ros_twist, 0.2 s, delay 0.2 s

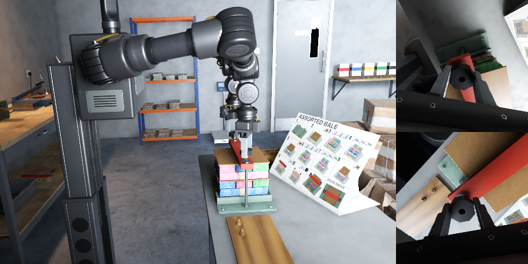R 501 -153 214, 0 0 -100, 44 90 0, 40. L 496 102 206, 0 0 -100, 85 -52 0, 40. Base. Camera 308 -1192 583, 3 96 -27, 100 -4 -3

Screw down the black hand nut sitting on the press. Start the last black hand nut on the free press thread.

right_twist: {linear: {x: 0.002, y: -0.002, z: -0.009}, angular: {x: 0.00, y: 0.00, z: -0.96}}
right_gripper: {position: 0.030}
left_twist: {linear: {x: 0.000, y: 0.000, z: 0.000}, angular: {x: 0.00, y: 0.00, z: -1.96}}
left_gripper: {position: 0.032}
cmd_vel: {linear: {x: 0.000, y: 0.000}, angular: {z: 0.00}}
